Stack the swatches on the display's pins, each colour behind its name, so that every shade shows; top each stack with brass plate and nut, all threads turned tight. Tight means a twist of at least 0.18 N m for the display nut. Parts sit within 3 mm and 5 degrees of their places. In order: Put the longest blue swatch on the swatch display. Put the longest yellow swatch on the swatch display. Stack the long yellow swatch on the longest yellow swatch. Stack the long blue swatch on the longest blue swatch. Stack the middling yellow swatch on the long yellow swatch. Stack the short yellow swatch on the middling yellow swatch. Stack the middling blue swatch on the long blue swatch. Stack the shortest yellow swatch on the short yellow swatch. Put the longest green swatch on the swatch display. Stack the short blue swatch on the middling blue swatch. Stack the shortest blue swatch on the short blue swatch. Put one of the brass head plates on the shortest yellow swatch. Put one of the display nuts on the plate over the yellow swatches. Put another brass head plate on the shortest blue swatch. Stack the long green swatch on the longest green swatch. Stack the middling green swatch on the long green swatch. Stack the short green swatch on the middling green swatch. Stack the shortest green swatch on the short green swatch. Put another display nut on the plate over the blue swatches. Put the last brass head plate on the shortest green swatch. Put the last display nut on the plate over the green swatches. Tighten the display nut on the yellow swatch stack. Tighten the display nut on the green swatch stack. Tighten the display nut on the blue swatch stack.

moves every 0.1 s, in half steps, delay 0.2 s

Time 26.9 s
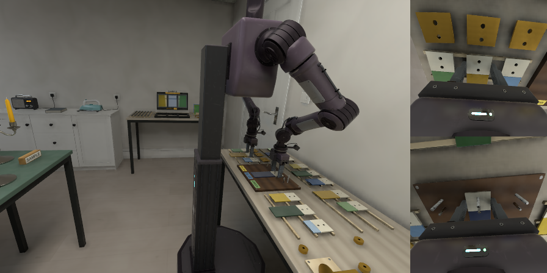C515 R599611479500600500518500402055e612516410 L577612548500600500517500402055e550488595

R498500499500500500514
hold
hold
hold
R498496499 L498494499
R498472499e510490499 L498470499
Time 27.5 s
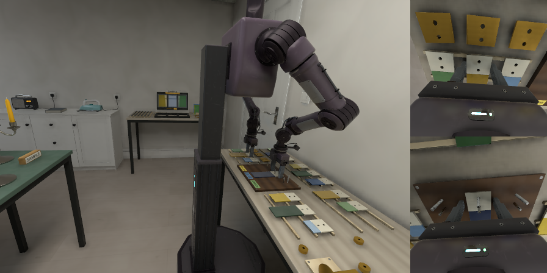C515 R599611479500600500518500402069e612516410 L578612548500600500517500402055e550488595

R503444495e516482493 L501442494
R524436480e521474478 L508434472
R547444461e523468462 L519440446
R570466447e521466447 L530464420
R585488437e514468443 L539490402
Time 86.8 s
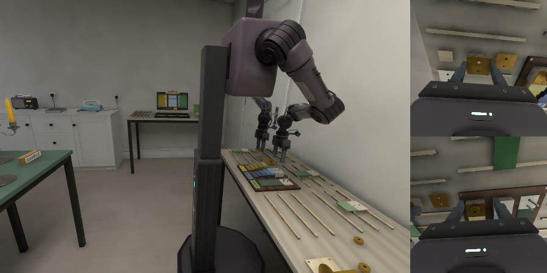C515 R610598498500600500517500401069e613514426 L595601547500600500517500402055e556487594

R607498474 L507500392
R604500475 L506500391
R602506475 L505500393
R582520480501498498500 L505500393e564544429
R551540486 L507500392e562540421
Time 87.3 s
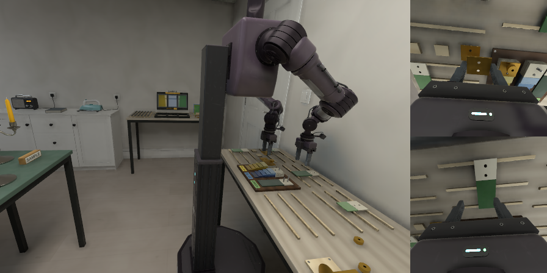C515 R641598491500600500517500401069e619507424 L598598520500600500517500401055e571498583

R521540492 L509500393e555538417
L505500393e550536411
R497502498 L503500403e539528416
L504500420e528518431
L503500448
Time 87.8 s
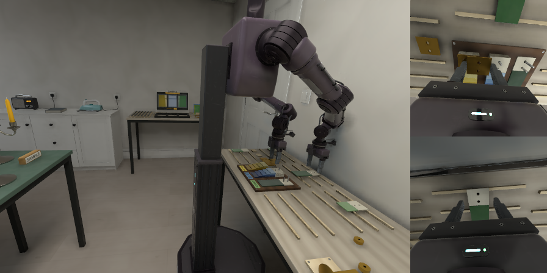C515 R654606489500600500518500402069e619505430 L600599491500600500517500401055e586510561

L501504479
L499506497498500499500
L497502501
hold
hold
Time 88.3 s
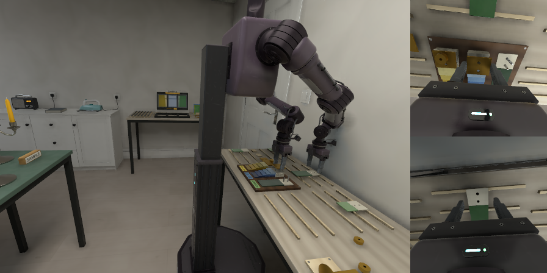C515 R654606488500600500518500402069e619505430 L601600479500600500517500401055e590513550

hold
R498512499 L498500499
R497526501500502500500 L497504501
R496526500 L497508501
R496518500 L497512501
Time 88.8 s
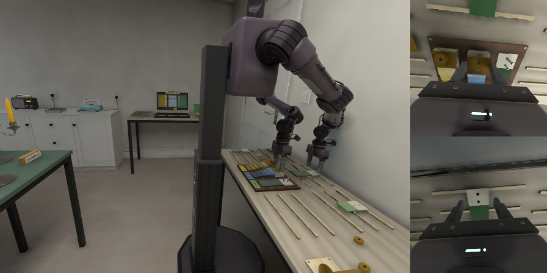C515 R654607488500600500518500402069e619505431 L601600479500600500517500401055e590513551

R497512501 L498520499
R497506501 L498524499
L498514499
hold
hold
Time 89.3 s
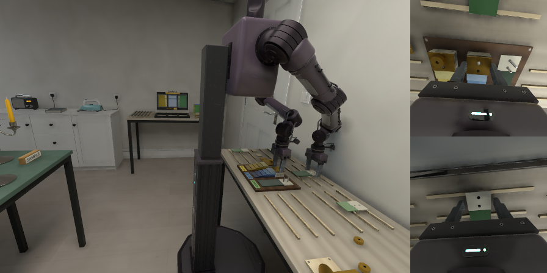C515 R653612489500600500517500401069e616507434 L600605479500600500517500401055e589514550

R498498496500500500475 L498500499500500500514
hold
hold
hold
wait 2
R498492499500500500490 L499494502
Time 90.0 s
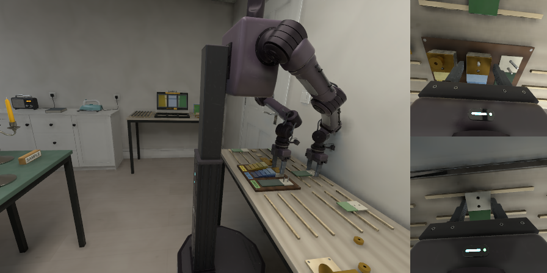C515 R653612489500600500517500401055e616507434 L600605479500600500517500401069e589514550

R498470499 L498474508
R493446496e523484470 L495456520
R477434488 L489464549
R457438474 L482480580e475472576
R433460459 L474490597e461466586
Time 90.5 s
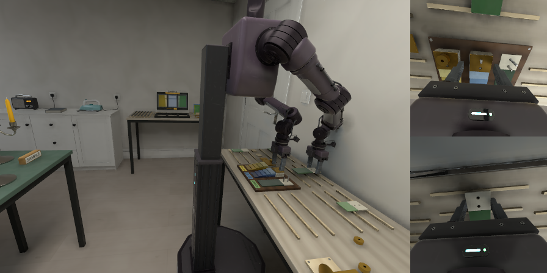C515 R653606489500600500517500401055e619505430 L600600482500600500517500401069e589513553

R415486451 L470496599e451464587
R407500445 L468500598e443462582
R406502443 L469500596e436456578
R408502444 L469500596e431452570
R408504444 L467500597e428448564
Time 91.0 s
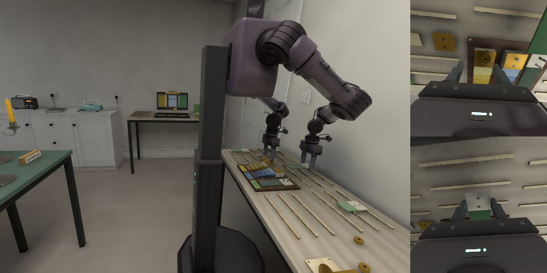C515 R635598478501600500517500401055e619508408 L594597507500600500517500401069e577504576

R410504445 L465500596e426446556
R413502447 L465500596e425444546
R425502454 L465500596
R442502465 L465500596
R469504479 L467500597
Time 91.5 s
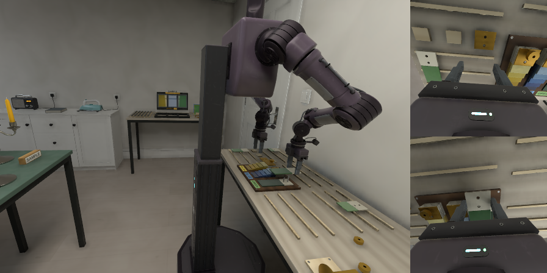C515 R611598463500600500517500401055e612512391 L585598534500600500517500401069e557489593

R491506492 L468500595
L467506592
R500502500 L470516584
L480530556
L487542525
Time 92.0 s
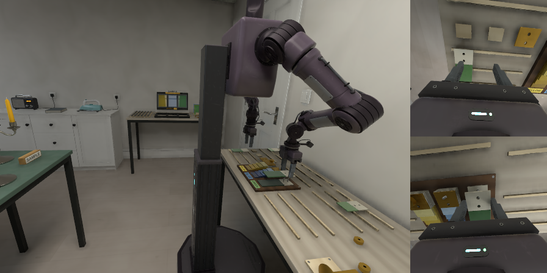C515 R603599458500600500517500401055e609512386 L576598560500600500517500401069e538475599

L496528507
L498508499
hold
hold
R497500498 L501512498
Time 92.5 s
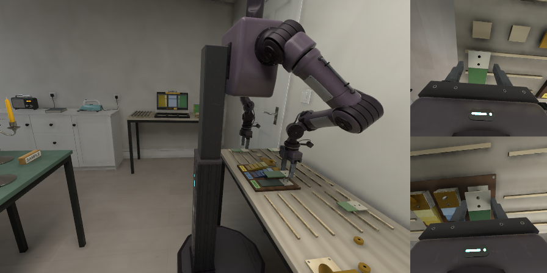C515 R603600458500600500517500401055e609512386 L573606569500600500517500401069e538475599

R497504498 L501526498
R498510499 L502528497
R499514497 L499520497
R498528496 L498512499
R498542496 L497506498
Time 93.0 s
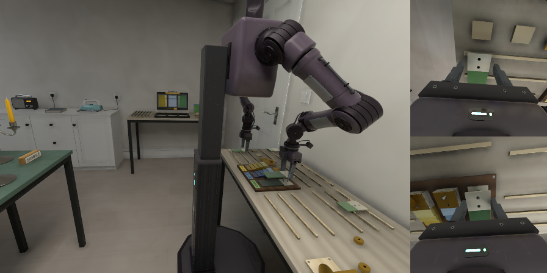C515 R603601459500600500517500401055e608513386 L574610569500600500517500401069e540479598

R499538497
R498526499e501502505
R498514499
hold
hold
